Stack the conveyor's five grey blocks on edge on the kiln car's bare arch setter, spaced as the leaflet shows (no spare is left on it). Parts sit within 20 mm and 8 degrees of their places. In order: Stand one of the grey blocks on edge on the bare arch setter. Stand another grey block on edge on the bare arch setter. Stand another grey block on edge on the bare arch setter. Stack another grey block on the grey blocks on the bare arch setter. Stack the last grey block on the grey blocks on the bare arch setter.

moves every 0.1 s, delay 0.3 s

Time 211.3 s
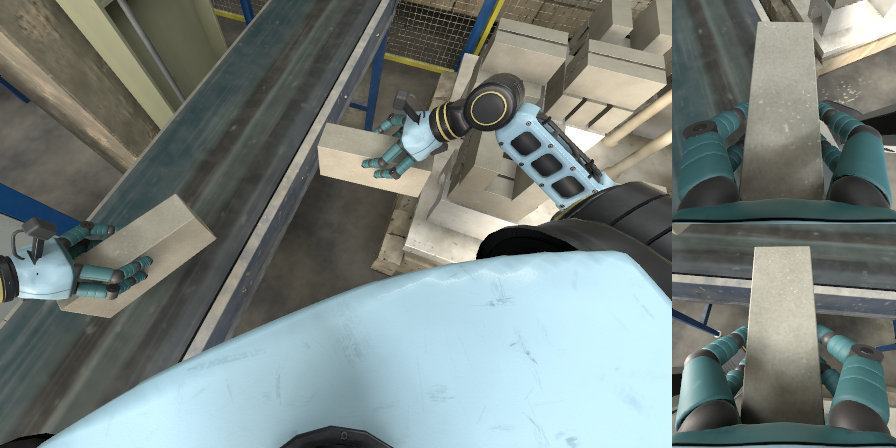C566 R523615340436575518527500596058t518462631i519536631m481536631r481461631e604589278 L414612286549574546569499428058t518536631i519462631m481462631r481536631e391575183 E477566

B442512424
B445511428
B448510432
B451509437
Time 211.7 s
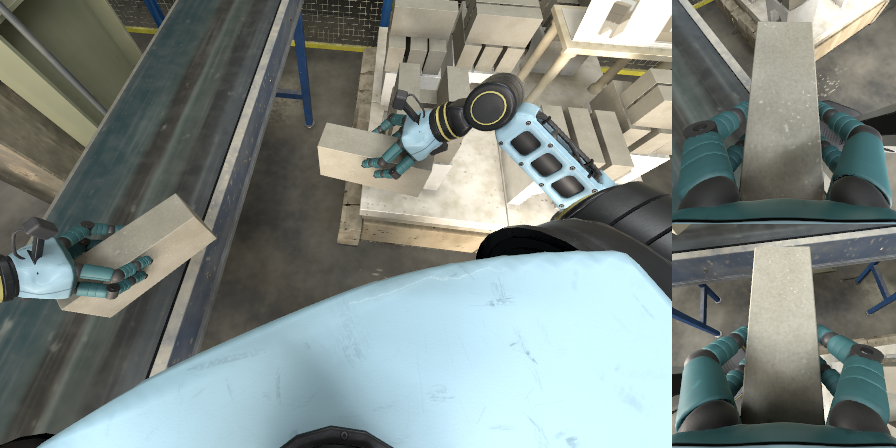C566 R523615340436575518527500596058t518462631i519536631m481536631r481461631e606589272 L414612287549574546569499428058t518536631i519462631m481462631r481536631e390575184 E477566

B455508442
B459508448
B464507454
B469505460
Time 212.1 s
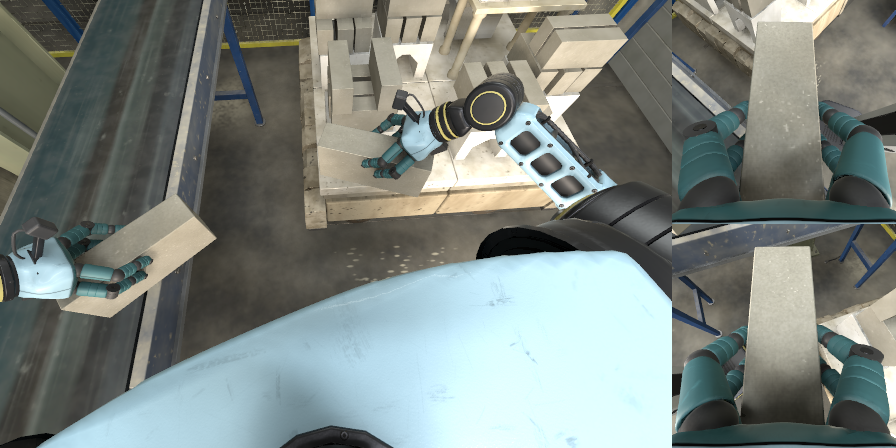C566 R523615340436575518527500596058t518462631i519536631m481536631r481461631e605589277 L414612287549574546569499428058t518536631i519462631m481462631r481536631e391575184 E477566

B475504467
B480503474
B485502481
B490501488
